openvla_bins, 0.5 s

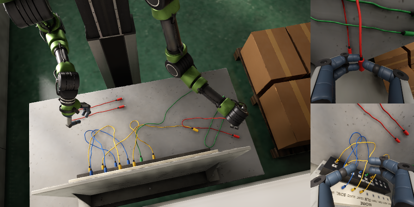R -344 75 1150, 22 51 84, 56 -76 32, 24, tips 0 -21 129, 12 20 131, -12 21 131. L 428 93 1271, 20 45 87, 40 -85 35, 4, tips 0 9 126, 12 -13 130, -12 -12 131. Base. Camera 2153, 0 -38 -93

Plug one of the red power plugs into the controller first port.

128 128 128 128 128 128 49 128 128 128 128 128 128 128 128 128 53 94 91 130 147 176 0 128 128 128 128 128 128 128 128 128 128 128 128
